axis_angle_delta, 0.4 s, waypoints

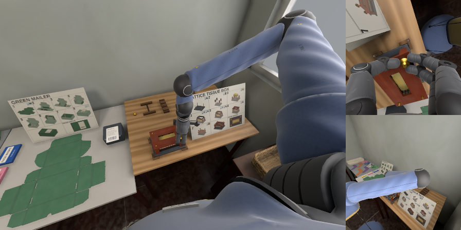R 502 -215 928, 0 0 -100, -88 47 0, 13, tips 0 -19 158, 15 18 160, -15 16 160. Base. Head -19 48. Camera 131 -32 1589, 63 -22 -75, -33 -94 0

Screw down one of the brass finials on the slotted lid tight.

position: -0.1 -0.2 -0.1; rotation: 0.00 0.00 -1.00 43.1; gripper: 0.0; thumb: 0.0 0.6 -0.2; index: 0.0 -0.4 -0.2; middle: 0.0 -0.4 -0.2
base: 0.0 0.0 0.1
